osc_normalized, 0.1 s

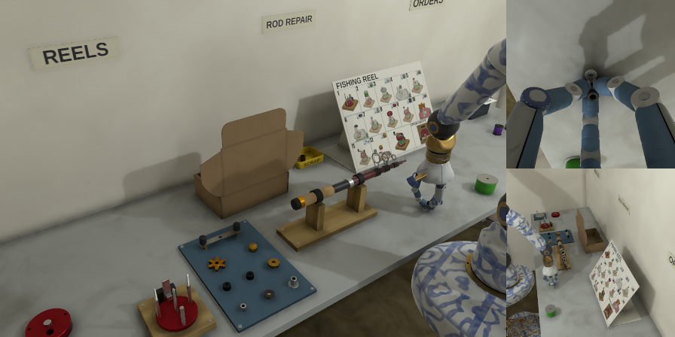R 298 -164 21, -3 -9 -100, 70 -71 5, 6, tips 0 -9 146, 11 6 147, -9 5 146. Base. Camera -6 865 703, 60 -62 -51, -73 -69 -1

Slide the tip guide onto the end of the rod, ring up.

[-0.001, -0.006, 0.082, 0.087, -0.020, 0.000, 1.00, 0.000, 0.000, 0.000, 0.000, 0.000, 0.000, 0.000, 0.000, 0.000, 0.000, 0.000, 0.000]
